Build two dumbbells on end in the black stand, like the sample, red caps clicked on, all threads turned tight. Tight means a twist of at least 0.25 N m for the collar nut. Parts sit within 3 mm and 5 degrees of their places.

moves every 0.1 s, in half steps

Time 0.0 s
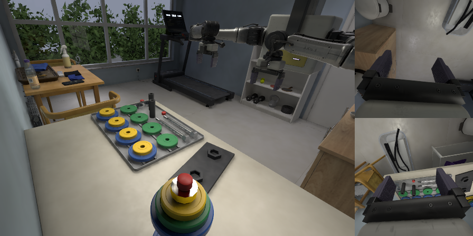C529 R542554509500600500565500424094e533518590 L596559439500600500435500576094e660521389

hold
B504500502
B515500508
B529500515
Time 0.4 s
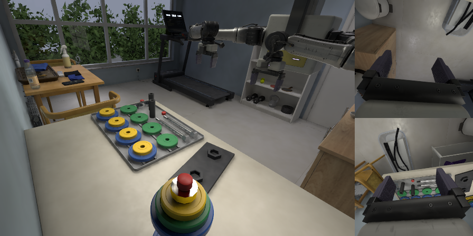C529 R540554506500600500566500425094e531518587 L595559436500600500434500575094e659521387

B542499522
B552498527
B558497531
B560496531
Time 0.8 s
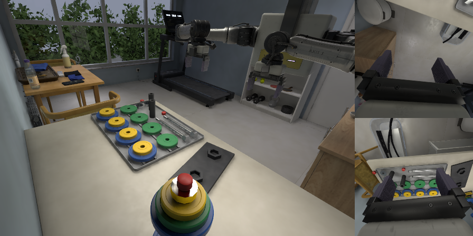C529 R524554480500600500572500431094e510518563 L585559415500600500428500569094e654521373

B557495530
B551494527
B541494522
B529495516
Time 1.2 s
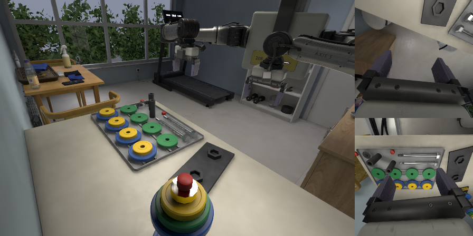C529 R509554456500600500577500436094e488518536 L575558397500600500423500564094e648521360

B514497508
hold
hold
hold
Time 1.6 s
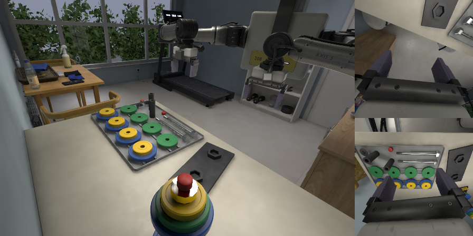C529 R509554455500600500577500437094e485518532 L575559396500600500423500563094e647521358

hold
hold
hold
R500498500
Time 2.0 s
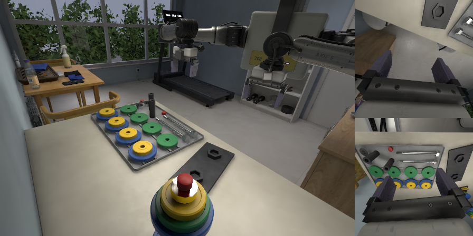C529 R509554455500600500577500437094e485518532 L575559396500600500423500563094e647521358

R500490497500496500500 L500494500
R499484493499492501500 L501486499500498500500
R495498486499488501500 L509476498500496500500
R494520478497480503460 L517470495500494500500
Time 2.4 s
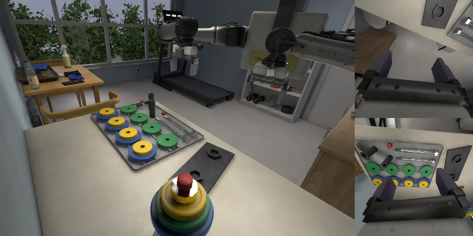C529 R508553452499600499582500443094e485518531 L576555395500600500421500562094e647520357

R494544470494468503460 L529468490500490500500
R493564466491456502460 L542470489500486500500
R493580463490444504500 L557474483500482500500
R492590461487438504460 L569480480500480500500
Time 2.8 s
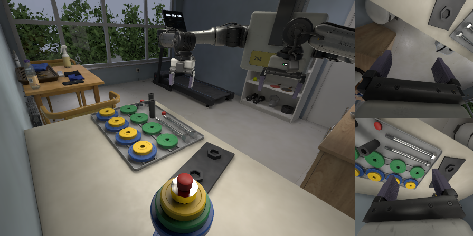C529 R506568445499600492597500476073e485524527 L586549392500600500415500552094e656516356

R492596459487434504464 L575488478500480500500
R492596459487434501500e505538485 L573492479501480499500
R492594459486434499500e505532482 L567494479501480499500
R493594460487436498500 L560496483500484500500
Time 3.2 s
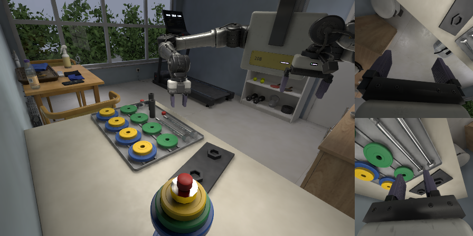C529 R505589436505598483597500525042e486532524 L602547388500600500408499539094e673516355

R495590464489440497500 L550498487500488500500
R497582470489446497500 L542498486499490499500
R497570479490456495500 L530498489
R498558486494468497500 L522498494500498500500
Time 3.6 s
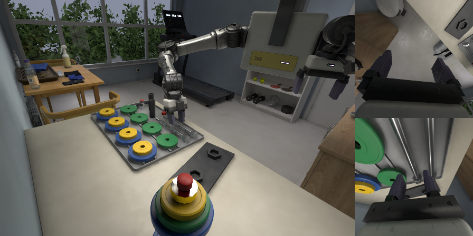C529 R504606430515597480581499559042e488541519 L610547385500600500406500533094e684515356

R496542493496482498500 L513498496
R499528496 L509500498
R500514500500498500500
hold
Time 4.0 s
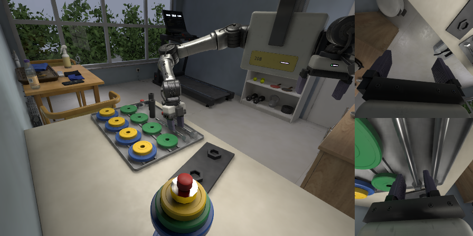C529 R504611429517597480577500564042e489544517 L612547385500600500406500533094e687515356

hold
R499508499
R499518499
R501524499
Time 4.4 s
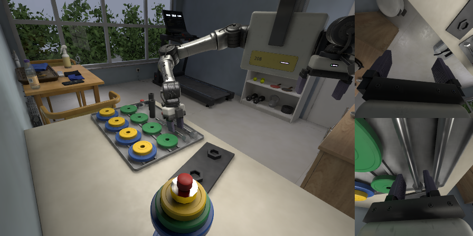C529 R504613429517597480577500564042e490545516 L612547385500600500406500533094e687515356

R503522500
R500520500
R497518500499502501500
R499514501
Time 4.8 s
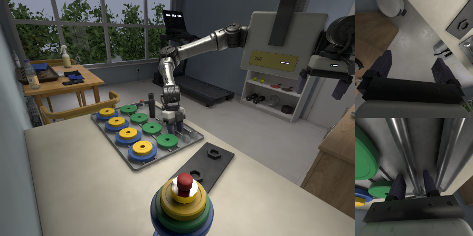C529 R504618429516597479578501563042e490547516 L612547385500600500406500533094e687515356

R501508501500500500500
R500504500
R500504500500500500460
R500504500500500500460
R500504500500500500460
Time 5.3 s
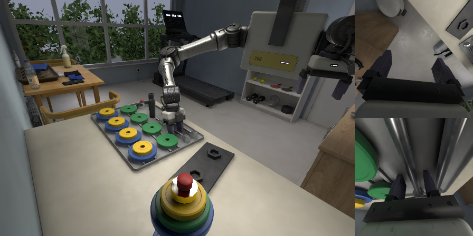C529 R504618429516597480578500563041e491548516 L612547385500600500406500533094e687515356

hold
R500504500500500500463
hold
hold
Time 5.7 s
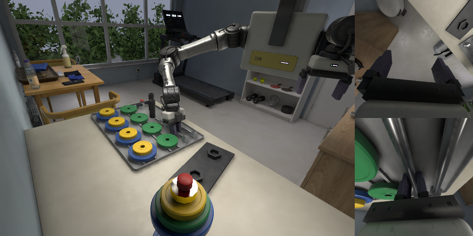C529 R504618429516597480578500563015e491548516 L612547385500600500406500533094e687515356

hold
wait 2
R501490501
R503474500500498500500
R502456496499490501500
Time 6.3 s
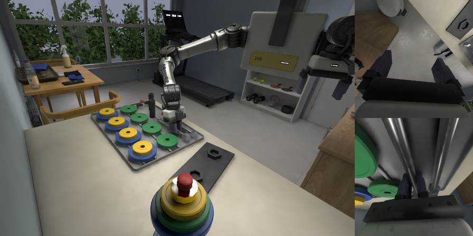C529 R504615429517597480577500564015e490547516 L612547385500600500406500533094e687515356

R499446490499478501500e490470492
R502448482501460501500
R508456473503446503500
R512466465504438504500
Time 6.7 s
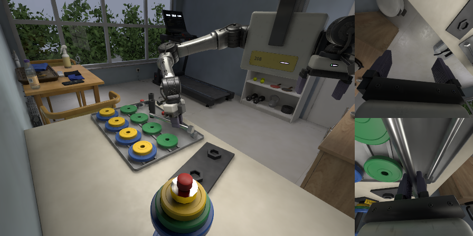C529 R505605425521597487551500586015e489542511 L612547385500600500406500533094e687515356

R513472461504436507500
R512476457502436511500
R511478452502436517500
R512482448502436520500e516478426
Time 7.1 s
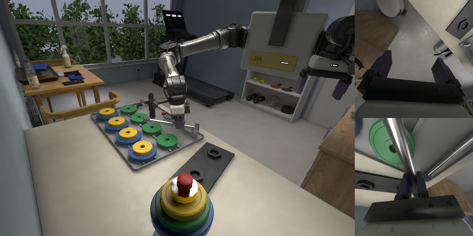C529 R508601415514599499504501600015e491539497 L612547385500600500406500533094e687515356

R513484443499438523500e519476429
R511486438494440529500e521480434
R511486438490442534500e521484443
R513486434484446536500e519482450
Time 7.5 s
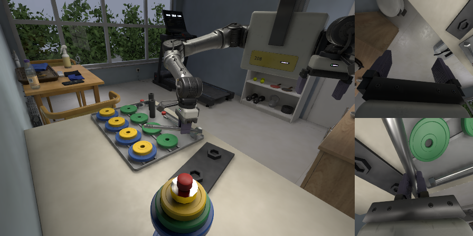C529 R511598402493600496459501591015e496535483 L612547385500600500406500533094e687515356

R513484431478452539500e518482457
R513482428473456541500e516484464
R513482428468460542500
R513482428461466544500
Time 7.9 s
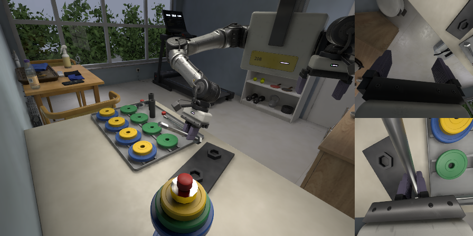C529 R514595386467590470432500573015e500532474 L612547385500600500406500533094e687516356

R513480428456472543500
R513480431453478540500
R514480433450482540500
R516482437447486540500
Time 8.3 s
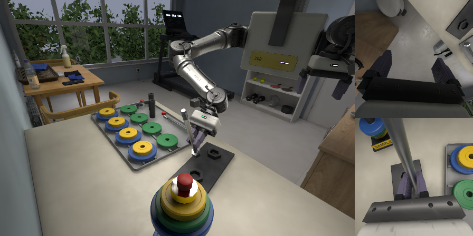C529 R516591371451559436421500561015e504535470 L612547385500600500406500533094e687515356

R514484441447492537500
R514494450455496530500
R513502458466496523500
R508512473480498513500
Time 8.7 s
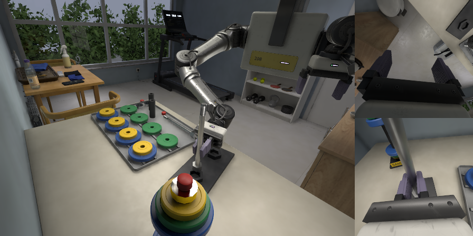C529 R520590361444527421418500558015e511545465 L612547385500600500406500533094e687515356

R502516487490500507500
R499512499494500503500
hold
hold
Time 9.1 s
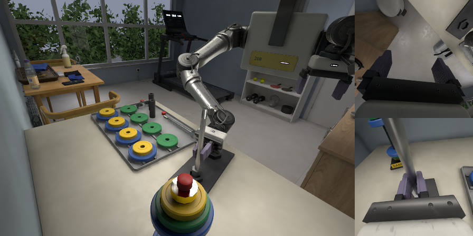C529 R520593360444523420418501558015e513548464 L612547385500600500406500533094e687515356

hold
R497498497499502501500
R496500496
R497506497499502501500
R499512499
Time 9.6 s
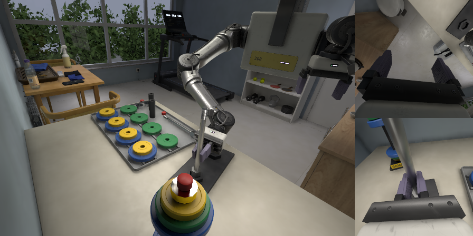C529 R519593360443522421419500559015e514549463 L612547385500600500406500533094e687516356

R500514500
R500514500
R501512499
R501506499
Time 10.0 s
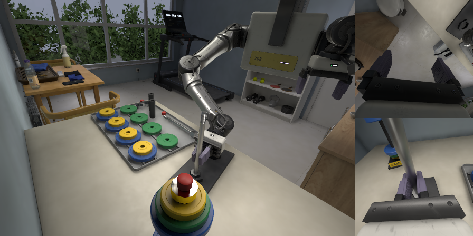C529 R519597360442522421419500559015e515551463 L612547385500600500406500533094e687516356

hold
hold
hold
R501502499
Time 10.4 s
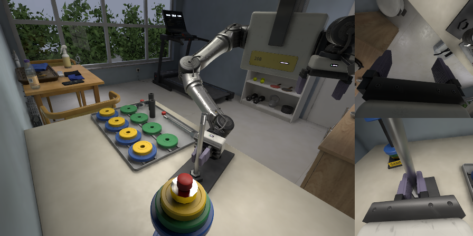C529 R519597360442522421419500559015e516551463 L612547385500600500406500533094e687516356

R501504499
R501504499
R501504499
R501506499
R501508499500500500533
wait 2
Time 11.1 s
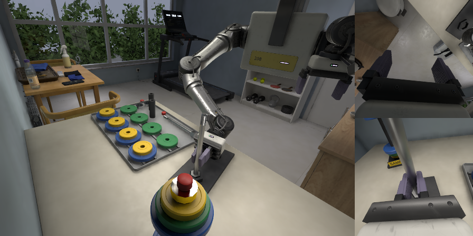C529 R519598360442522421419500559015e516551463 L611547385500600500406500533094e687515356

hold
hold
hold
hold
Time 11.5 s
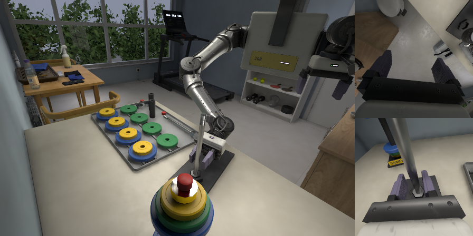C529 R519599359443522421419500559040e516552463 L612547385500600500406500533094e687516356

hold
hold
hold
hold
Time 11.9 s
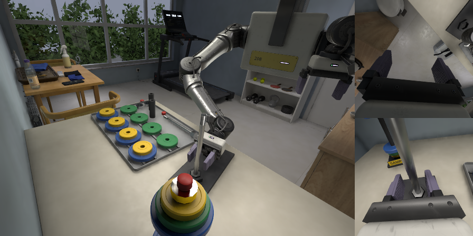C529 R519599359442522421419500559048e516552463 L612547385500600500406500533094e687516356

R499500501
hold
R507498510
R516496521
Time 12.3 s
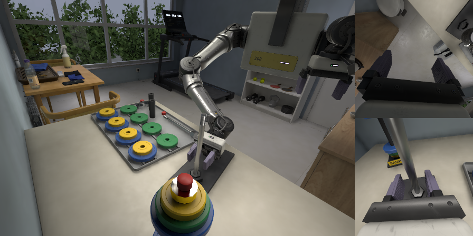C529 R520598360442522421419500559048e516552463 L612547385500600500406500533094e687516356

R525494537501500499500e484492515
R533494548503500497500e478490520
R529496552515500489500
R522502553531502477500
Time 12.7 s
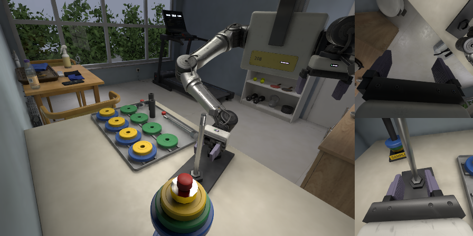C529 R526598370443528422419500559048e511550468 L612547385500600500406500533094e687515356

R510504556541506468500
R504508558550508463494
R499512564553512457500
R493512566553518454500
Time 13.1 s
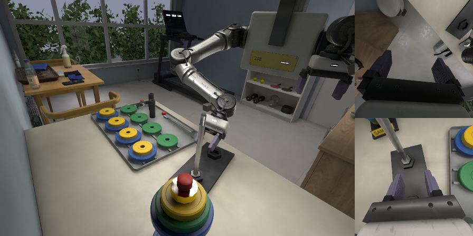C529 R527599383452566442423500564044e504543473 L612547385500600500406500533094e687515356

R490510569549524453500
R488508570546528453500
R487508572542534454500
R485508573536542454500e480496534
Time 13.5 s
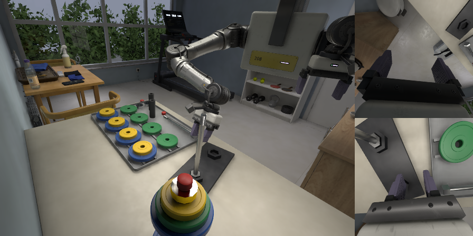C529 R525601398472593478438500578042e499540479 L612547385500600500406500533094e687515356

R484508571527548456500
R484506569522552459500
R484506566516556461500
R486504562509560465500
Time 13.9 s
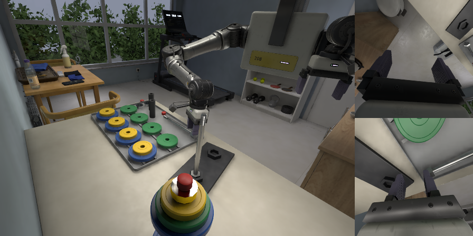C529 R521603413499600499472500596042e495542489 L612547385500600500406500533094e687515356

R485504557506564471500
R485504555501566475500
R484506550498566480500
R484506547498566486500e487504574
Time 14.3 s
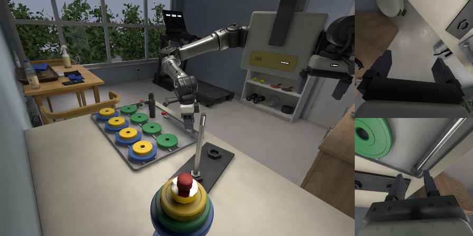C529 R518603425518598496522500598042e491546506 L612547385500600500406500533094e687515356

R485510543496568490500e490500572
R485514540496568493500
R486520538497560494500
R487526531499550499500
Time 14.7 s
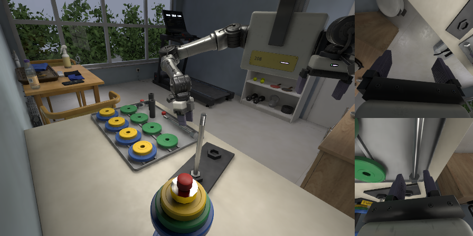C529 R515606434519597484565500576042e490547520 L612547385500600500406500533094e687515356

R491528519500534500500
R495524510500518500500
R498516504500508500500
hold
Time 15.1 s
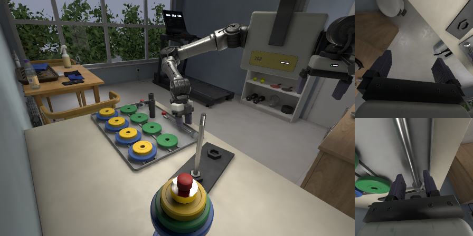C529 R514612437516597480578500563042e491549524 L612547385500600500406500533094e687515356

hold
R499506499
R499512499499500499500
R500518500
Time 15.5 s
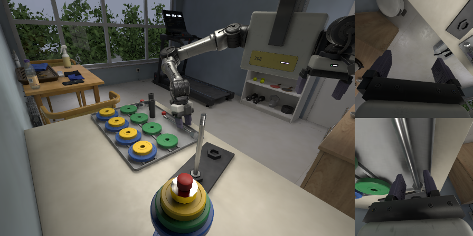C529 R513613437516597480578500563042e491549524 L612547385500600500406500533094e687515356

R501520501
R501520501
R500518500
R499514499
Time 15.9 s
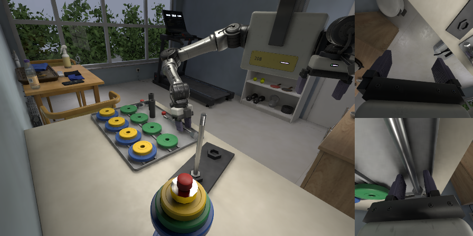C529 R514617437517597480578500563042e492551524 L612547385500600500406500533094e687515356

R500510500
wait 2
R500504500500500500460
R500504500500500500460
R500504500500500500460
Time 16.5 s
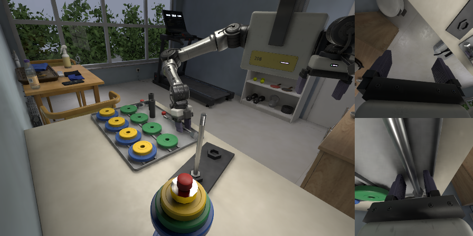C529 R513618437516597480578500563042e492552524 L612547385500600500406500533094e687515356

hold
R500504500500500500461
hold
hold
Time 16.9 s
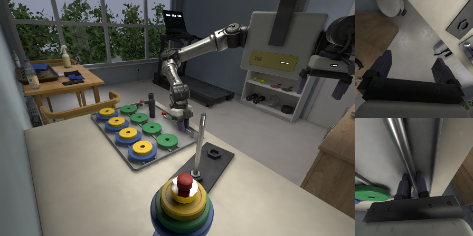C529 R513618437516597480578500563015e492552524 L612547385500600500406500533094e687515356

hold
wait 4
R501490501
R503474500500498500500
R500458497500490500500
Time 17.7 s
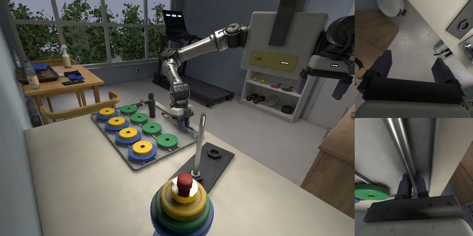C529 R514616437517597480577500563015e492551524 L612547385500600500406500533094e687515356

R500450494500478500500
R506452489500460503500
R513460485501446504500
R517468480504438504500
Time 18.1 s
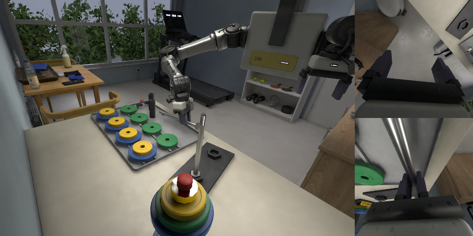C529 R515607436520597486557501582015e490547521 L612547385500600500406500533094e687515356

R518472475504436507500e497482446
R518474473504434510500e498480442
R520476471502436514500e503484441
R521480467502438520500e506486438
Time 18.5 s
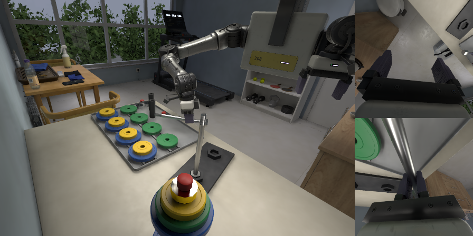C529 R520602430517599498510500599015e490544509 L612546385500600500406500533094e687515356

R521484464500440524500e508486438
R522484461496440528500e510484442
R522484459491442532500e510480445
R525484456486448535500
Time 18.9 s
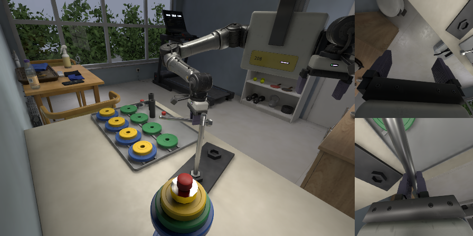C529 R524599422496600499465500594015e492540495 L612547385500600500406500533094e687515356

R525484453480452537500
R523484452474456540500
R525482450468460542500
R526482449463466542500
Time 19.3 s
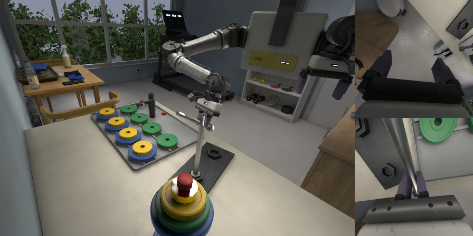C529 R530596411470592475435500576015e495538487 L612547385500600500406500533094e687515356

R526482449458470543500
R525480450454476542500
R523480454451482542500
R522482456450488540500
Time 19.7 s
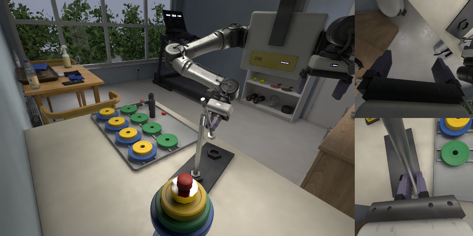C529 R535592400452565441422499562015e499541480 L612547385500600500406500533094e687515356

R523484457450490537500
R524492461456494532500
R521502470465498524500
R514510479477498516500
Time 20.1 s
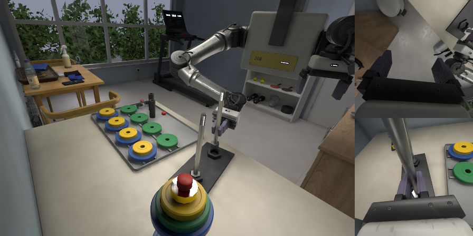C529 R540591392444529423419500559015e505548474 L612547385500600500406500533094e687515356

R506512489490498509500
R502506496496500504500
R499502499
hold
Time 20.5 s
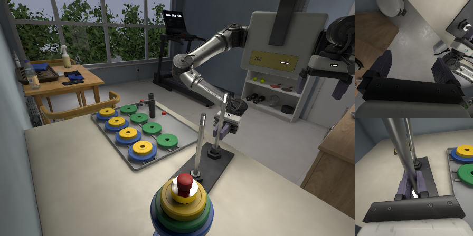C529 R541592390443523421419500558015e507551473 L612547385500600500406500533094e687515356

hold
R499500499
R497502497497500500500
R499506499
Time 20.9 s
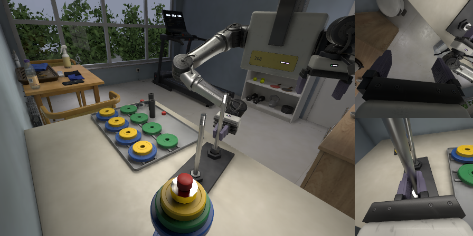C529 R541593390443522421419500559015e508551473 L612547385500600500406500533094e687515356

R500510500499500501500
R500512500
R500514500
R500512500
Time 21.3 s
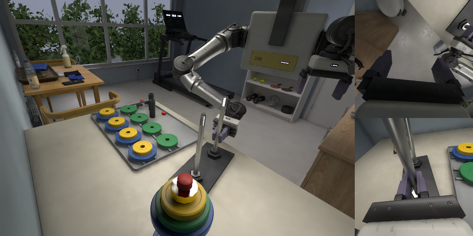C529 R541596390443521421419500558015e508553473 L612547385500600500406500533094e687515356

R500506500
R500502500
hold
hold
hold
